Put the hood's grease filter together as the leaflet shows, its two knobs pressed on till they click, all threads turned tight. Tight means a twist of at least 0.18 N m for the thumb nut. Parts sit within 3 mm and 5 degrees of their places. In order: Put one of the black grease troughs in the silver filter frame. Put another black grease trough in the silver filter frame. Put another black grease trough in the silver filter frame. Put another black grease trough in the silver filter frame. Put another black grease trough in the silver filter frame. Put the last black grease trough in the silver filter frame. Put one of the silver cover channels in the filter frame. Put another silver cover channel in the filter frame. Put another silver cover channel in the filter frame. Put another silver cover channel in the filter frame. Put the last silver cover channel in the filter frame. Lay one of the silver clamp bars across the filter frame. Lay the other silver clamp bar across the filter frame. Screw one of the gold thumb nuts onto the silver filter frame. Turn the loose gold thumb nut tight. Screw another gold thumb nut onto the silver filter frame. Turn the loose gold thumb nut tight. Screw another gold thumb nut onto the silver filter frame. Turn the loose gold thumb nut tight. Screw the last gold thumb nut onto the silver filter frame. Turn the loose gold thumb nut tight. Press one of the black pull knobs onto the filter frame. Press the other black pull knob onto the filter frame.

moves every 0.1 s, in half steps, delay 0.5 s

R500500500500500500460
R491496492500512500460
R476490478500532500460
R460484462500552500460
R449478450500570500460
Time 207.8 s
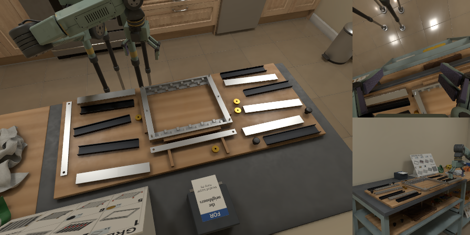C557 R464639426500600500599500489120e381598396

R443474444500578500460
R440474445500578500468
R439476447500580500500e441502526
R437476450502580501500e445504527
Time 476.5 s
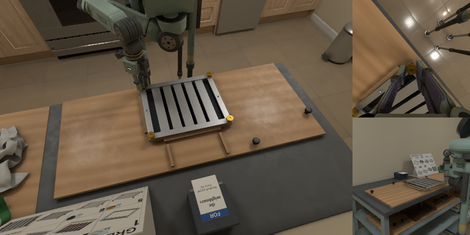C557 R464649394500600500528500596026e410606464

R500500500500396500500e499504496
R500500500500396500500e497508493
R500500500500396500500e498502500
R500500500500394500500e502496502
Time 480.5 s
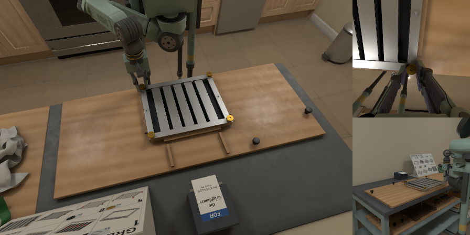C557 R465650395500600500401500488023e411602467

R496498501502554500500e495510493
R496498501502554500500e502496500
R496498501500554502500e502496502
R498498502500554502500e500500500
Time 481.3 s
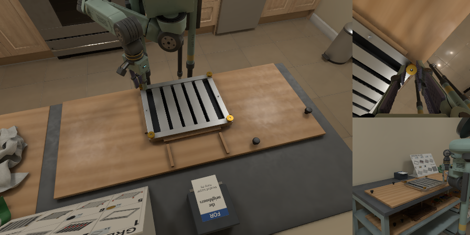C557 R465650394501600500429500570023e411603466

R498498502502552502500e498502498
R498498502502540502500
R500500500500484500500e502496502
hold
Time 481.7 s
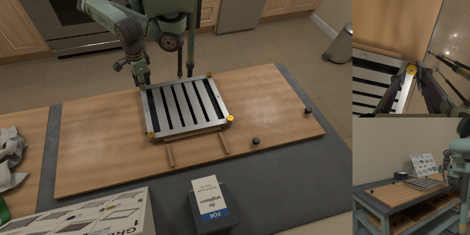C557 R465650394501600500462500592023e411603466

hold
hold
hold
R500500500500518500500e498502500
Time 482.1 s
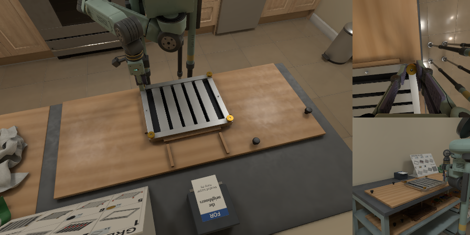C557 R464650394500600500490500600023e411603466

R500500500500532500500e492512498
R500500500500526500500
Re497508497
hold
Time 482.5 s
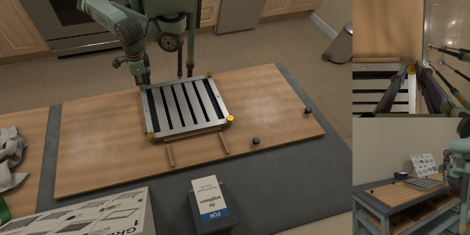C557 R464650394500600500478500597023e411602466

hold
R500500500500516500500
R500500500500530500500
R502500500500524500500
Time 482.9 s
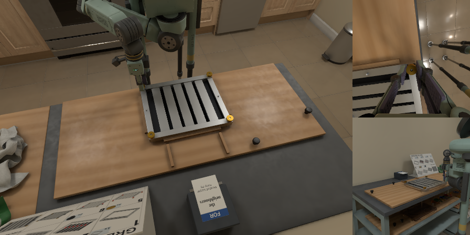C557 R464650394500600500493500600023e410604465

hold
hold
R502500500500516498500e496508499
R502500500500530498500
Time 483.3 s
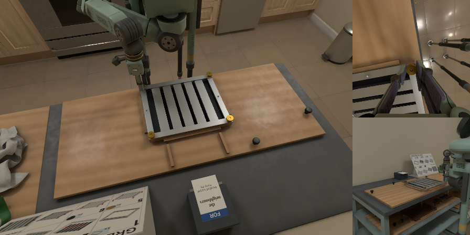C557 R464650394500600500503500600023e411602466

R502500500500522500500
R502500498498510500500
hold
hold
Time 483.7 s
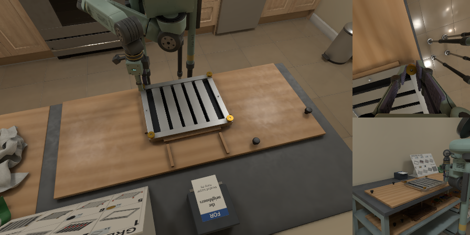C557 R464650394500600500511500599023e411602467

R500500500500500500500
hold
hold
hold
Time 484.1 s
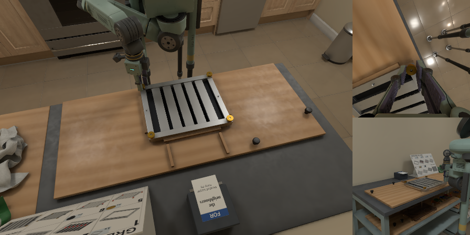C557 R464650395500600500521500598023e412601467

R500500500500500500511
R502500498
R502498498
hold
R500494500
R500486500e495508495
R513476499500498500500e496504483
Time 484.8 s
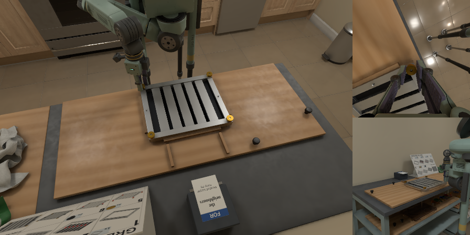C557 R464650395500600500521500598030e412601467

R540474494500494498500e498500453
R570480488500490500500e503486431
R591490485500486500500e508484406
R602496483500486500500e514488386
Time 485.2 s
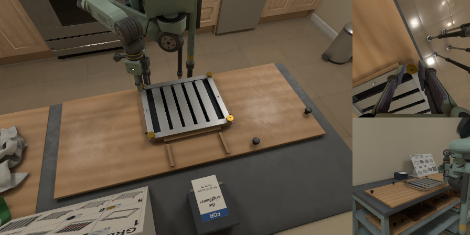C557 R464649394500600500521500598034e412600467

R604498481500484500500e522492376
R606500482500484498500e530502367
R606500484500484498500e543496374
R608500482500484498500e560476390
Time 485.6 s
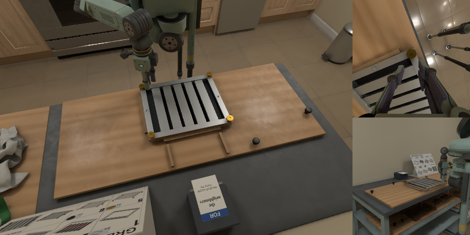C557 R475644393500600500516500599034e412600458

R608500482498484500500e571462409
R606500482498484498500e575466416
R604500483498484498500e578494404
R604500481498484498500e584504405
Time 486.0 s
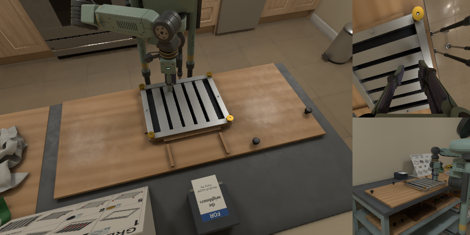C557 R498643389500600500504500600034e417598432

R608500482500484498500e593506411
R608500482500484498500e598516417
R604500481498484498500e597512431
R607500480498484500500e602500446
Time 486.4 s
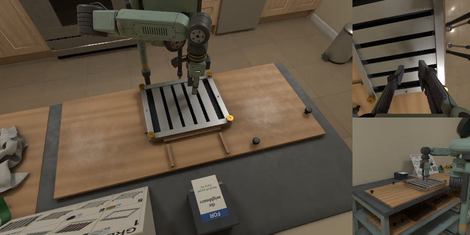C557 R521643385500600500492500600034e432591410

R608500482498484500500e603494459
R604500483498484498500e599500466
R604498481498484498500e603524461
R607500480498484498500e608534464
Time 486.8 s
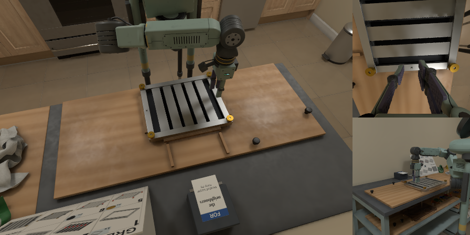C557 R546643381500600501479499598034e457593387

R605502479498484500500e605522479
R605500479498484500500e602512491
R604500481498484498500
R605500479498484498500
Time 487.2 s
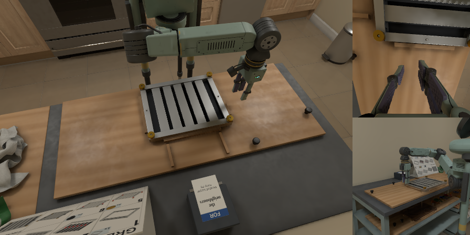C557 R570643378500600500467500594034e480594378

R607500480498484498500
R607500480498484498500
R607500480498484498500
R605500479498484498500
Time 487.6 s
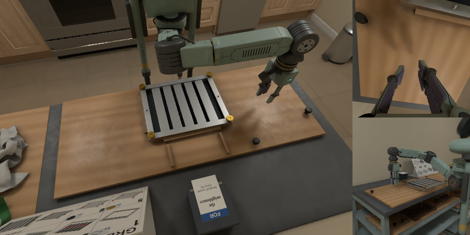C557 R592643374499600501456499590034e504598375

R596500480497486497500
R575500483497488497500
R541500488
R514500491
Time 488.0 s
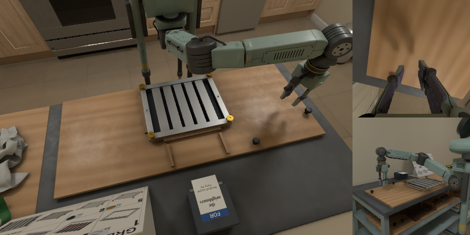C557 R615643370500600501446499584034e528601380

hold
hold
hold
R498524500
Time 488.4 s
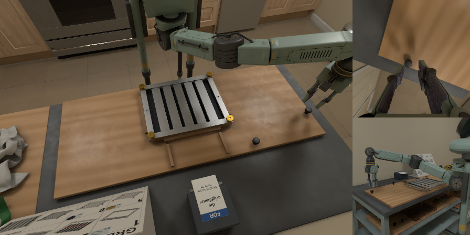C557 R631643368500600501439499579034e546604390

R498548498
R498556498
R498544498
R500522500
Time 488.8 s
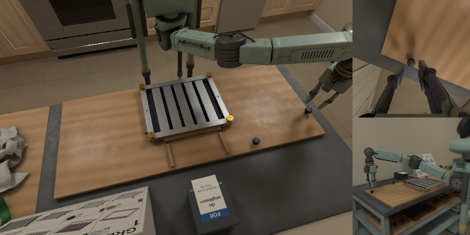C557 R631643367500600500439500579034e546604390

hold
hold
R500500500500500502480
hold
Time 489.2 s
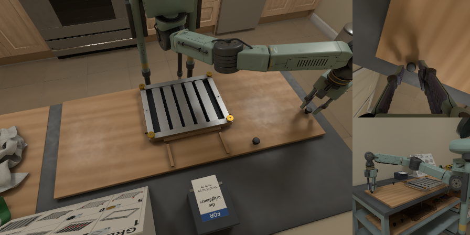C557 R631653367501600500439501579034e544608386

hold
hold
hold
hold
hold
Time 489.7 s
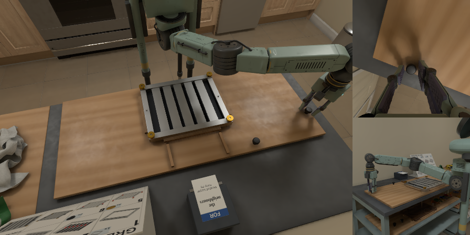C557 R631654367500600500439500579030e544609387

hold
hold
hold
hold
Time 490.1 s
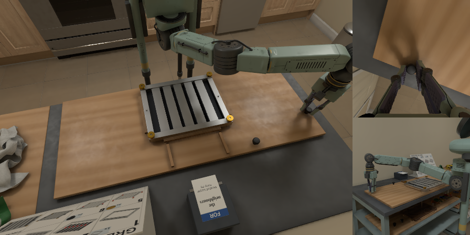C557 R631654367500600500439500579023e544609387

hold
R498502500
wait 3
R500474500500498500500
R494448501
R468436507500498500500
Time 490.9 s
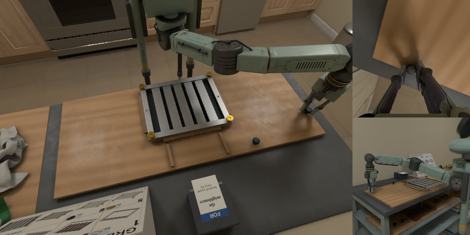C557 R631654367500600499439500579022e544609386

R434446512500496500500
R409468515
R396488519502496500500
R391498520e386492461
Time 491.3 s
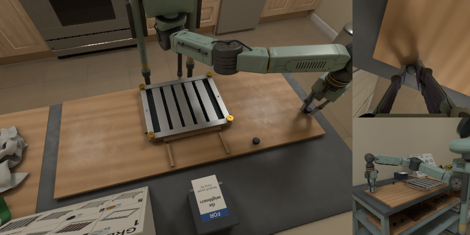C557 R631652367500600500439500579022e544608387

R389500521503496503500
R389502521503494503500
R391500522
R389500521502496500500
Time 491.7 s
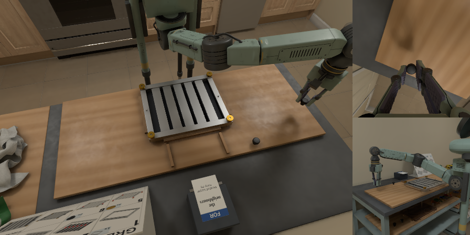C557 R616641370501600498437502578022e525599380

R389500521502496500500
R390500519502496502500e397508504
R391500520502496502500e400514509
R393502520502496502500e401514516
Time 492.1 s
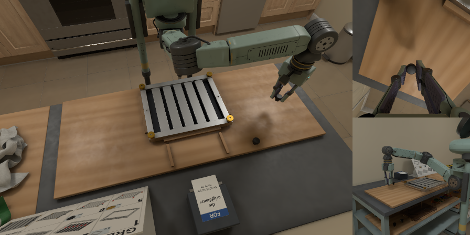C557 R593641374500600499434501575022e501598375

R393502520502496502500e401516522
R404510518502496502500
R423520516
R455518509
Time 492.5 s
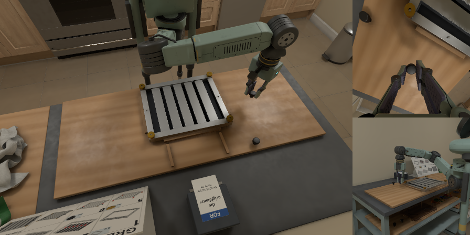C557 R572641378501600499432502574022e483598376

R483510503502498500500
hold
R500502500
hold
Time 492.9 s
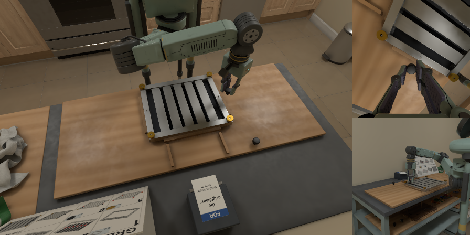C557 R548643382500600499430501572022e458603381

hold
R500508500
R500514500500498500500
R500512500500486500500
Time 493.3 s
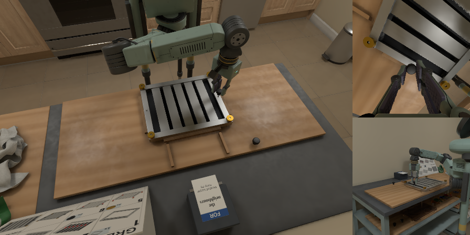C557 R544645383500600500429500571022e456604382

R502508500500470500500
R502506500500464500500
R500504500500464500500e500506498
R500504500500464500500e497490505
R500502500500466500500
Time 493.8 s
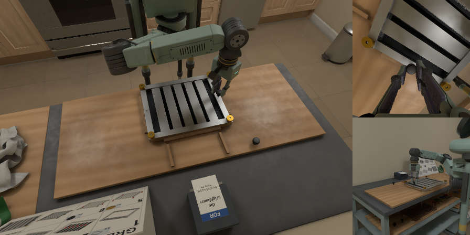C557 R544646383500600500428500570022e456606381

R500500500500478500500
hold
hold
hold
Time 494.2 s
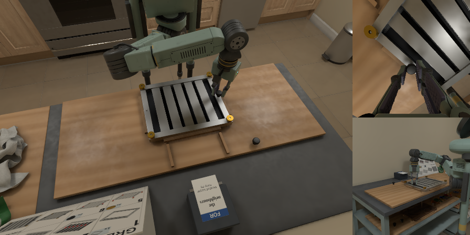C557 R544648383500600500412500548022e456607381

R500504500
R500508500
R498510500
R498508500
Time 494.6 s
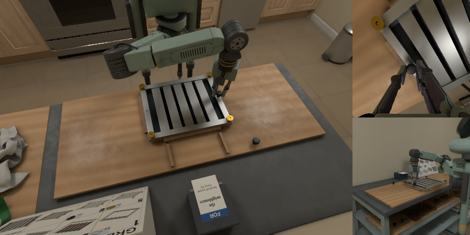C557 R544648383500600500407500536022e456607380

R500512500
R500516500
hold
hold
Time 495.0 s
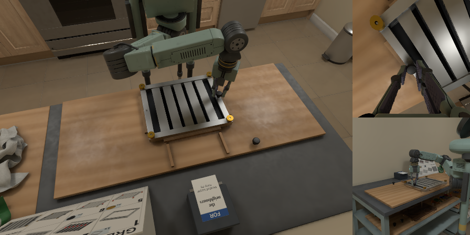C557 R544648383500600500407500536022e456608380

R500506498
R500498498
R500496498
hold
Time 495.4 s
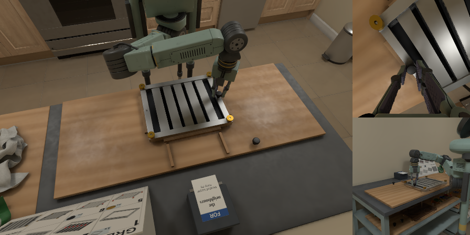C557 R544649383500600500407500537022e456608380

hold
R500500500
hold
hold
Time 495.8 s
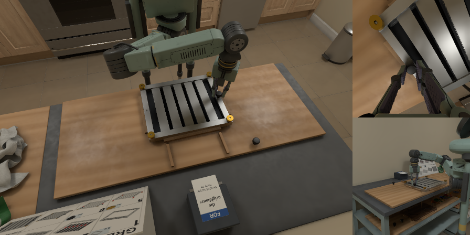C557 R544649383500600500407500537022e456608380

hold
R500498500500500500512
R500496500
R500496498
hold
R498494500
R498482500
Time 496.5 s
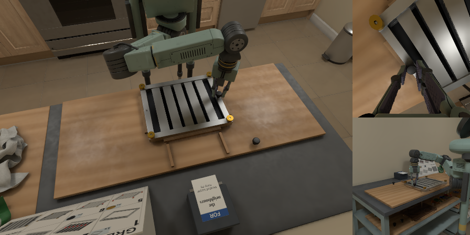C557 R544649383500600500407500537023e456608380

R507476487500502500500
R526484456500508500500
R542496427500514500500
R552500411498518500500
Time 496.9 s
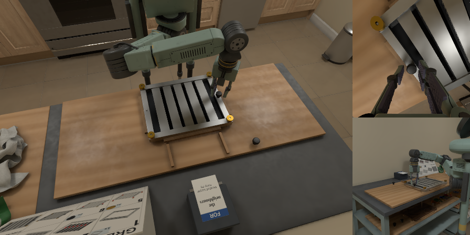C557 R544648383500600500407500536035e456607380

R556500402498520500500e564498477
R556498402498520500500e566502477
R556500400498520500500e572502481
R556500400498520500500
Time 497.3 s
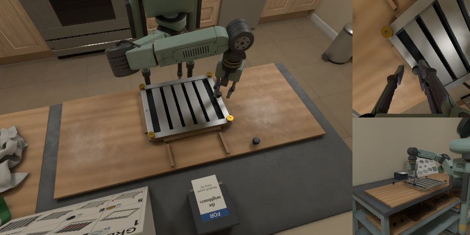C557 R547644377500600501408500540035e458605380

R553498405498520500500
R552498409496518499500
R540500429496514499500
R523500458
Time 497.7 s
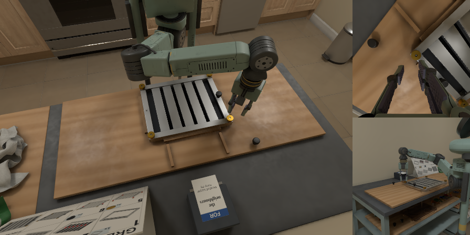C557 R561644354500600501416499555035e476605374

R509500486
R503500497
R500500498498502500500
hold
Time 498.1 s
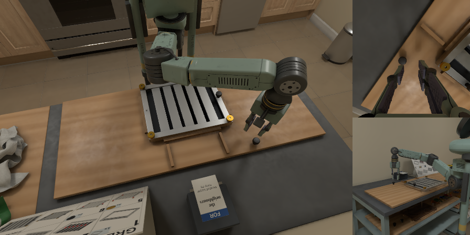C557 R570644337499600501423499564035e489605372

hold
R502524500
R506546501
R504552501
